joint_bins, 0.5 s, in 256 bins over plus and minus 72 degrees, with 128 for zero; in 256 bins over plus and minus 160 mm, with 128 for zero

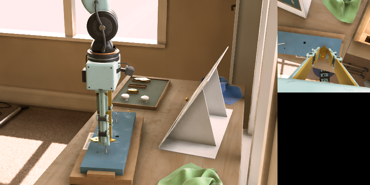R joints 2 34 133 1 13 9, 581 -22 113, 0 0 -100, -20 -98 0, 37. Torso joints 155. Base. Camera 558 -1182 705, 10 92 -37, 99 -10 1

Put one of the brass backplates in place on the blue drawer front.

128 129 128 128 127 127 39 128 128 128 128
